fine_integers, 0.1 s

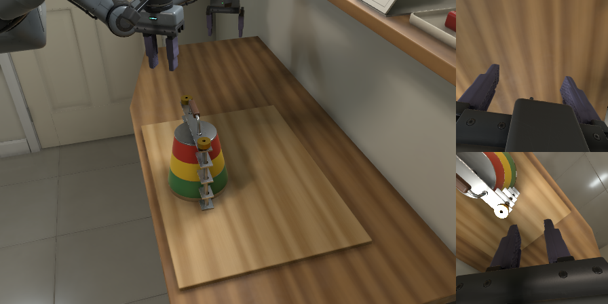R 316 -125 261, 0 -1 -100, -82 58 -1, 36. L 616 336 119, 0 0 -100, 91 -42 0, 94. Base. Camera 172 -986 673, 26 75 -61, 95 -32 0
31591,-12499,26146,-14413,27906,-112,3610,61601,33631,11936,-26486,-16861,-29,9400,0,0,0

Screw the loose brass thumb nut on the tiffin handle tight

31023,-11662,26538,-14408,27932,-62,3609,61589,33618,11935,-26490,-16863,-25,9400,-1,5,-2
